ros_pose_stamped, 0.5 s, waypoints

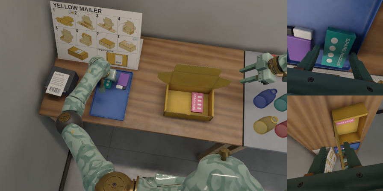R 601 -178 230, -3 62 -79, -100 -4 1, 38. L 589 419 27, 20 -1 -98, 7 100 1, 66. Base. Camera 87 168 1179, 36 5 -93, 15 -99 1
right_pose: {position: {x: 0.6013, y: -0.1783, z: 0.2302}, orientation: {x: -0.680, y: 0.657, z: 0.238, w: 0.223}}
right_gripper: {position: 0.0384}
left_pose: {position: {x: 0.5894, y: 0.4189, z: 0.0268}, orientation: {x: 0.037, y: 0.994, z: 0.001, w: 0.099}}
left_gripper: {position: 0.0659}
base: {forward: 0.0000, left: 0.0000, turn_left: 0.000}

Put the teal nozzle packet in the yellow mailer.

right_pose: {position: {x: 0.6012, y: -0.1781, z: 0.2302}, orientation: {x: -0.680, y: 0.656, z: 0.238, w: 0.223}}
left_pose: {position: {x: 0.5884, y: 0.4190, z: 0.0201}, orientation: {x: 0.038, y: 0.994, z: 0.001, w: 0.101}}
left_gripper: {position: 0.0629}
